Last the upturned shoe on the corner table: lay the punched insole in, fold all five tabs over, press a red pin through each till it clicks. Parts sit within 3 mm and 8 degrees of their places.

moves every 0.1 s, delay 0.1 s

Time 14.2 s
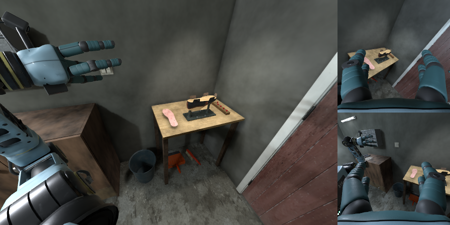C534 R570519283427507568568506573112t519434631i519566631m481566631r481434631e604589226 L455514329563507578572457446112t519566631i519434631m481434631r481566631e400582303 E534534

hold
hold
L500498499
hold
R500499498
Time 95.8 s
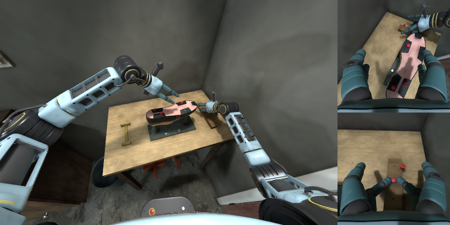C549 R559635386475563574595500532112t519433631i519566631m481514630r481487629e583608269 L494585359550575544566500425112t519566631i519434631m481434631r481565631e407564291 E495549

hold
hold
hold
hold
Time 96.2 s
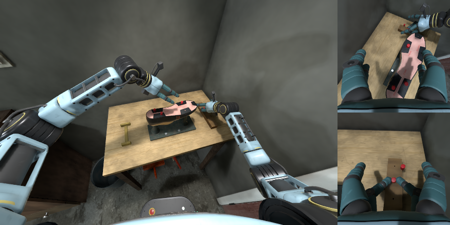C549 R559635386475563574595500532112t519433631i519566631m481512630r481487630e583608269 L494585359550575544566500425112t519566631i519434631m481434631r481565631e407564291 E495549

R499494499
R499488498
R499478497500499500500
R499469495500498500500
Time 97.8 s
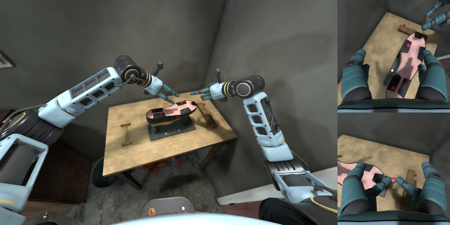C549 R541591364457563564583499556112t519433631i519566631m481512630r481487630e592600272 L494585359550575544566500425112t519566631i519434631m481434631r481565631e407564291 E495549

R442501460500483500500
R447503465499484501500
R459503472499487501500
R471502480499491501500
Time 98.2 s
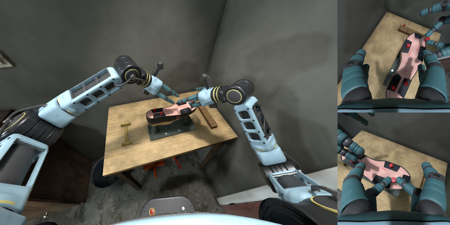C549 R524591353447563556572499569112t519433631i519566631m481512630r481487630e589603272 L494585359550575544566500425112t519566631i519434631m481434631r481565631e407564291 E495549

R483501488
R491500493
hold
R498499498500499500500
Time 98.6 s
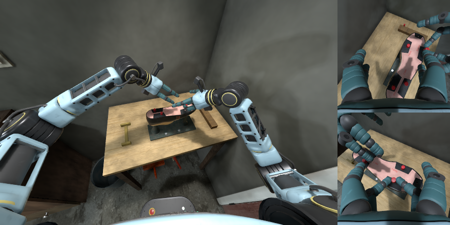C549 R518592349443563553568500573112t519433631i519566631m481512630r481487630e587604273 L494585359550575544566500425112t519566631i519434631m481434631r481565631e407564291 E495549

hold
hold
hold
R500503499 L510501499
R500506499 L521503500
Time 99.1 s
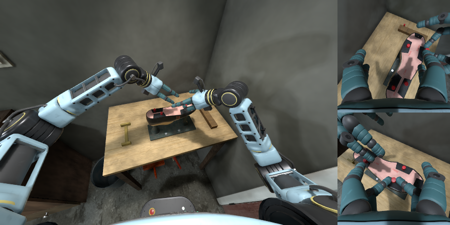C549 R518592349443563552568500574112t519433631i519566631m481512630r481487630e587604273 L494585359550575544566500425112t519566631i519434631m481434631r481565631e407564291 E495549

R500508499 L533505501
R500509499 L539506502
R500508499 L536509502
R500508500 L529512502
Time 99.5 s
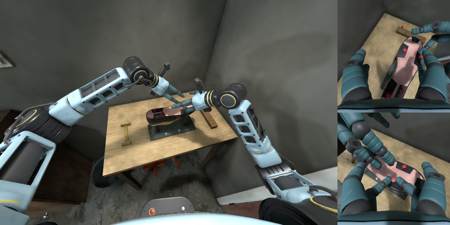C549 R518594349443563552568500574112t519433631i519566631m481512630r481487630e587604272 L501586360550575544566500425112t519566631i519434631m481434631r481565631e413565294 E495549

R499506500 L519514503
R499504499 L511515503501501500500
R499502499 L506513503
L503510502
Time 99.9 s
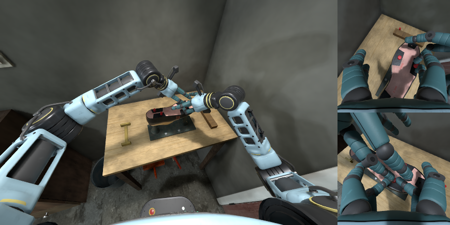C549 R518596349443563552568500574112t519433631i519566631m481512630r481487630e587605270 L509590361550575544566500425112t519566631i519434631m481434631r481565631e419566296 E495549

hold
hold
hold
hold
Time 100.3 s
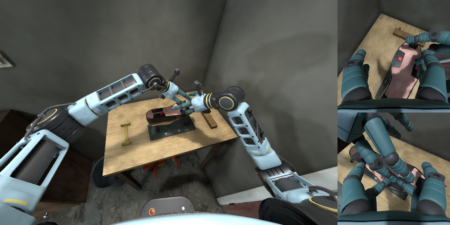C549 R518596349443563552568500574112t519433631i519566631m481512630r481487630e587605270 L510593362550575544566500425112t519566631i519434631m481434631r481565631e420567296 E495549

R499501499 L500502499
R499502499 L500505499
R499504499 L500507499
L499508499
R500504499 L498508499
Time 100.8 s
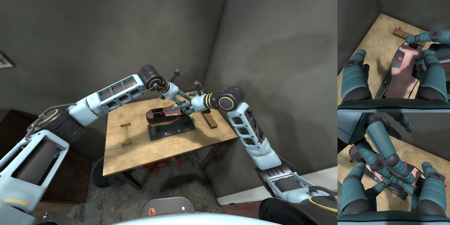C549 R518597349443563552568500574112t519433631i519566631m481512630r481487630e587605270 L510594362550574544566500425112t519566631i519434631m481434631r481566631e420567296 E495549

R500504500 L498510501
R500504500 L498512503r500499500
R499503500 L497512504
R499502499 L497514504
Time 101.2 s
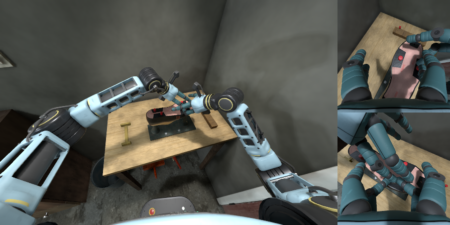C549 R518598349443563552568500574112t519433631i519566631m481512629r481487630e587605270 L510596363551574544566499425112t519566631i519434631m481434631r481568630e420568295 E495549

R499502500 L496515505r500495502
L496516505r500493504
R499502501 L497517506r500489505
R499502501 L497517505r500486507
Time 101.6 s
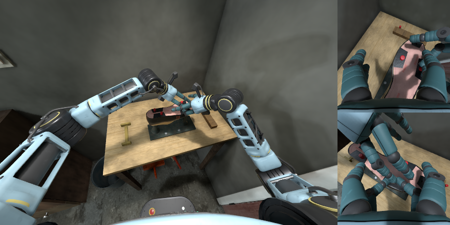C549 R518599349443563552568500574112t519433631i519566631m481511629r481487630e587606270 L509598364552574543566497425112t519566631i519434631m481434631r481575626e420569296 E495549

L498516504r500481509
Lr500478510
L499514503r500474511
Lr500471512
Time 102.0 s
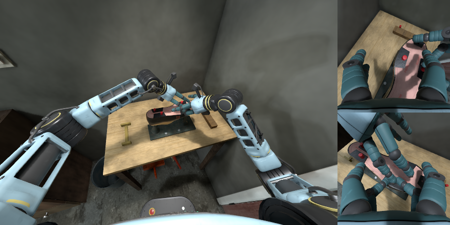C549 R518599350443563552568500574112t519433631i519566631m481511629r481486630e588606270 L509599366553574541566494425112t519566631i519434631m481434631r481580624e420570296 E495549

Lr500468512
Lr500465512
Lr500462512
Lr500460512
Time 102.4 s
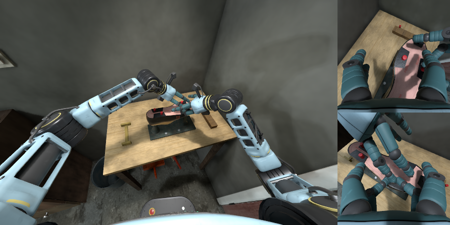C549 R518599350443563552568500574112t519433631i519566631m481511629r481486630e587606270 L509599366554574540566493425112t519566631i519434631m481434631r481578625e421570296 E495549

L499515504r500459512
R500501501 L498515505r500461510
L497517504r500460509
L497518505r500459509
